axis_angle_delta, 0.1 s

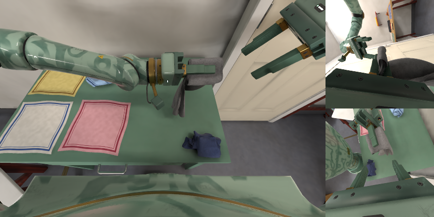R 392 -208 1111, 3 57 -82, 100 -5 0, 70. L 397 -118 1076, 2 -100 2, 46 -1 -89, 7. Base. Head 0 60. Camera 154 0 1303, 50 0 -87, 0 -100 0

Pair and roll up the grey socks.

left position: 0.0 0.0 -0.2; rotation: 0.04 -1.00 -0.09 11.5; gripper: 0.0
base: 0.0 0.0 0.0
